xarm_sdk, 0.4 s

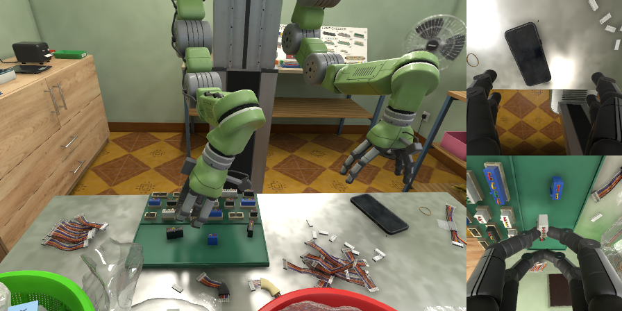R 577 -167 84, 4 -40 -91, 100 6 1, 5, tips 18 -11 146, 18 10 146, -18 3 146, -18 -6 145. L 467 302 116, 0 0 -100, 0 -100 0, 126, tips 18 74 147, 18 -74 147, -18 -74 147, -18 74 147. Base. Camera 998 -104 490, -85 6 -51, 5 100 4
right.set_servo_cartesian([576.7, -166.8, 83.6, 179.3, 23.9, 93.4])
right.set_gripper_position(35)
right.move_thumb(18.5, -10.7, 145.5)
right.move_index(18.4, 10.4, 146.2)
right.move_middle(-18.4, 3.4, 146.0)
right.move_ring(-18.4, -5.8, 145.3)
left.set_servo_cartesian([467.4, 302.3, 116.4, 179.9, 0.2, 0.0])
left.set_gripper_position(850)
left.move_thumb(18.4, 74.0, 146.6)
left.move_index(18.4, -74.1, 146.5)
left.move_middle(-18.4, -74.1, 146.5)
left.move_ring(-18.4, 74.1, 146.5)
base.move(0.0, 0.0, 0.0)

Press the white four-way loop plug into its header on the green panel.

right.set_servo_cartesian([487.6, -204.1, 82.8, 180.2, 24.1, 91.3])
right.set_gripper_position(0)
right.move_thumb(18.5, 16.1, 129.4)
right.move_index(18.4, -28.1, 119.7)
right.move_middle(-18.4, -33.8, 116.8)
right.move_ring(-18.4, 29.3, 119.3)
left.set_servo_cartesian([467.0, 301.9, 116.9, 180.0, 0.2, 0.0])
base.move(0.1, 0.0, 0.0)
